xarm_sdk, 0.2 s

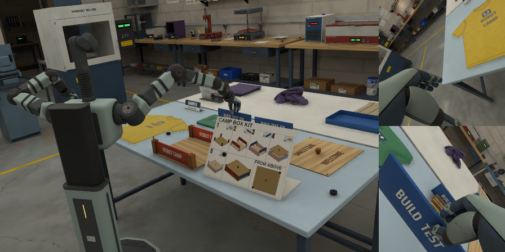R 524 -621 978, 0 0 -100, 88 -48 0, 0, tips 14 32 104, 20 45 106, 5 43 105, -8 37 46. L 423 364 1061, -1 0 -100, -100 -5 1, 81, tips 13 10 103, 18 -89 104, 3 -89 105, -11 -90 102. Base. Camera -1336 -962 1613, 89 30 -34, 28 -95 -10
right.set_servo_cartesian([523.7, -621.2, 978.4, 180.0, -0.1, 61.6])
right.set_gripper_position(0)
right.move_thumb(13.7, 32.2, 103.6)
right.move_index(20.0, 45.3, 105.7)
right.move_middle(4.7, 43.4, 105.1)
right.move_ring(-8.3, 36.5, 46.4)
left.set_servo_cartesian([423.3, 364.3, 1061.4, 179.4, 0.2, -87.1])
left.set_gripper_position(850)
left.move_thumb(12.6, 10.3, 103.3)
left.move_index(17.7, -89.0, 104.3)
left.move_middle(3.4, -89.5, 105.3)
left.move_ring(-10.6, -90.1, 102.1)
base.move(0.0, 0.0, 0.0)

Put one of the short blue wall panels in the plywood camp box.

right.set_servo_cartesian([522.6, -620.2, 979.3, 180.1, -0.1, 61.1])
right.move_thumb(16.4, 62.8, 86.5)
right.move_index(16.0, 28.3, 97.7)
right.move_middle(3.7, 27.4, 94.9)
right.move_ring(-8.3, 36.6, 46.3)
left.set_servo_cartesian([423.0, 364.6, 1061.4, 179.4, 0.1, -87.1])
base.move(0.0, -0.1, 0.0)
